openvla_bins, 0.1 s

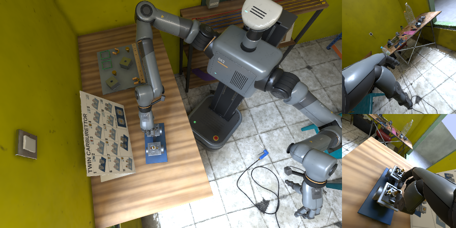R -103 76 999, 3 38 92, 1 93 -38, 3, tips 17 33 108, 25 60 109, 6 44 74, -13 40 66. L 487 332 740, 3 39 92, -16 -91 39, 96, tips 17 13 122, 29 -106 123, 6 -107 125, -18 -107 121. Base. Camera 1064, -3 -39 -92

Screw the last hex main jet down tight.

128 128 127 127 120 107 8 128 128 128 128 128 128 128 128 128 128 128 128 128 128 128 128 128 128 255 128 128 128 128 128 128 128 128 128 128 128 128 128 128 128
